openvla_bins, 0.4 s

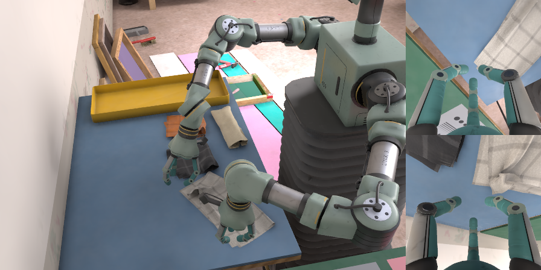R -82 134 1274, -24 89 38, 32 44 -84, 51, tips 0 -34 146, 28 17 147, -29 17 147. L 80 266 1095, -4 70 71, -13 -71 69, 23, tips 0 20 146, 17 -9 147, -17 -10 147. Base. Camera 961, -5 -78 -62

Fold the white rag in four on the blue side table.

132 130 128 138 84 109 100 128 128 128 128 128 128 128 128 128 128 128 128 128 128 128 40 128 128 128 128 128 128 128 128 128 128 128 128
